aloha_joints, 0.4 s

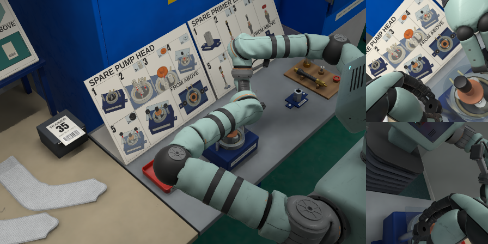R joints 91 46 -67 80 161 -105 -46, 477 -69 132, 0 1 -100, -69 73 1, 23, tips 13 21 105, 20 55 106, 5 56 106. L joints 103 49 -80 119 95 -104 131, 478 52 133, 0 -1 -100, -100 -7 0, 23, tips 13 -22 105, 20 -57 106, 6 -57 106. Torso joints 228. Base. Camera -151 780 1160, 51 -48 -71, -70 -71 -3
[1.800, 0.860, -1.397, 2.077, 1.664, -1.815, 2.293, 0.28, 0.013, -0.022, 0.105, 0.020, -0.057, 0.106, 0.006, -0.057, 0.106, 1.589, 0.798, -1.177, 1.404, 2.808, -1.835, -0.810, 0.28, 0.013, 0.021, 0.105, 0.020, 0.055, 0.106, 0.005, 0.056, 0.106, 0.228, 0.000, 0.000, 0.000]

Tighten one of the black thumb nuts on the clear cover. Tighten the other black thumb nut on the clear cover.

[1.666, 0.937, -1.271, 2.109, 1.547, -1.614, 1.824, 0.00, 0.019, -0.065, 0.079, 0.017, -0.033, 0.095, 0.004, -0.035, 0.094, 1.571, 0.906, -1.190, 1.560, 2.628, -1.530, -0.635, 0.01, 0.020, 0.069, 0.073, 0.017, 0.029, 0.093, 0.004, 0.032, 0.092, 0.228, 0.000, 0.000, 0.000]
